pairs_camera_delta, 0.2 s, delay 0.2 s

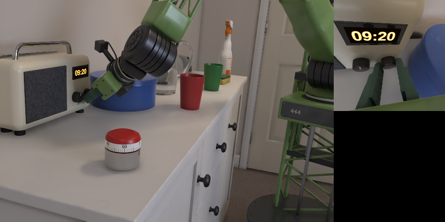R -202 -38 880, -69 38 62, 37 -55 75, 27. Camera 255, 6 -96 -26

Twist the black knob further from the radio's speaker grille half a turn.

position x=-1 y=+0 z=-1 rotation rx=-15.6 ry=-2.3 rz=+6.5 grip=-8
